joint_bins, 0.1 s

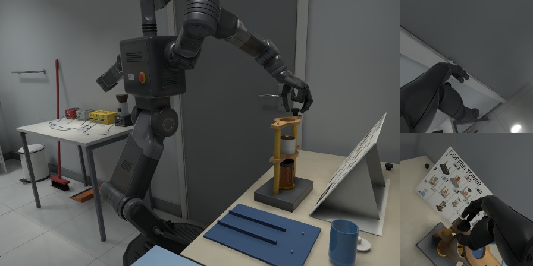R joints 57 127 -76 129 57 -58 84, 200 -588 306, -1 0 -100, 46 -89 0, 35, tips 15 22 124, 24 72 126, 6 72 126, -10 40 63, -22 39 56. L joints -20 63 44 132 66 -89 26, 323 426 345, 0 0 -100, -100 -10 0, 70, tips 15 -4 124, 24 -89 126, 6 -90 126, -10 -40 66, -22 -39 59. Torso joints 380. Base. Camera -683 -1126 503, 61 75 -27, 76 -64 -5

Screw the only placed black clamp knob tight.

124 133 126 124 142 150 97 93 128 128 128 128 128 128 128 128 128 128 128 129 129 128 129 128 128 128 128 128 128 128 187 128 128 128 128 128 128 128 128 128 128 128 128 128 128 128 128 128 128 128
